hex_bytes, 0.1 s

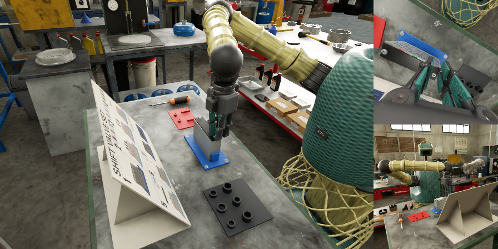R 107 431 559, 2 100 2, 55 0 -84, 20. Camera 554, 0 59 81, 100 -1 0

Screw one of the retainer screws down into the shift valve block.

800800800800800800FFF
